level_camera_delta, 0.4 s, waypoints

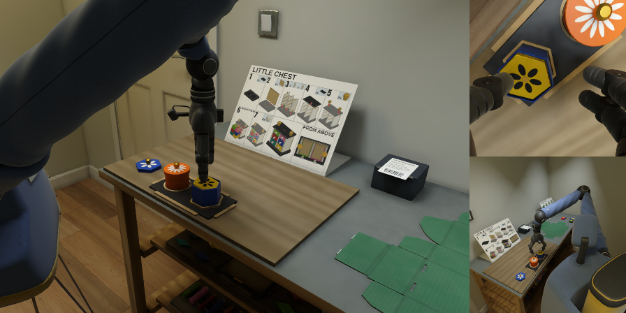R -73 435 871, 0 100 1, -4 -1 100, 75, tips 0 -49 177, 15 48 178, -15 48 178. Base. Camera 545, 1 42 91, 100 -2 0

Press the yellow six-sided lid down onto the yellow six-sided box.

R493504523500526500501t500500500i500500500m500500500 B500500500
